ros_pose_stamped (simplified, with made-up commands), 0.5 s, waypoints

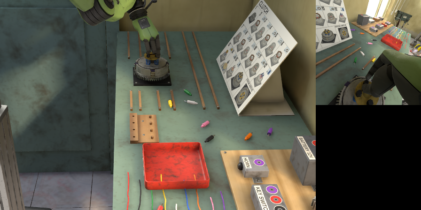R 358 -533 108, 8 -24 -97, -92 -38 2, 5, tips 15 33 124, 15 61 126, 6 43 74, -10 40 66. Base. Camera -1140 -619 814, 85 4 -53, 7 -100 3
pose: {position: {x: 0.3581, y: -0.5327, z: 0.1080}, orientation: {x: 0.825, y: -0.551, z: 0.103, w: 0.078}}
gripper: {position: 0.0048}
thumb: {thumb_x: 0.0148, thumb_y: 0.0327, thumb_z: 0.1240}
index: {index_x: 0.0155, index_y: 0.0615, index_z: 0.1257}
middle: {middle_x: 0.0063, middle_y: 0.0435, middle_z: 0.0744}
ring: {ring_x: -0.0099, ring_y: 0.0405, ring_z: 0.0659}
base: {forward: 0.0000, left: 0.0000, turn_left: 0.000}

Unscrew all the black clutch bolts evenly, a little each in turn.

pose: {position: {x: 0.3571, y: -0.5335, z: 0.1074}, orientation: {x: 0.886, y: -0.456, z: 0.068, w: 0.053}}
gripper: {position: 0.0000}
thumb: {thumb_x: 0.0161, thumb_y: 0.0458, thumb_z: 0.1201}
index: {index_x: 0.0177, index_y: 0.0455, index_z: 0.1214}
middle: {middle_x: 0.0063, middle_y: 0.0435, middle_z: 0.0708}
ring: {ring_x: -0.0099, ring_y: 0.0405, ring_z: 0.0629}
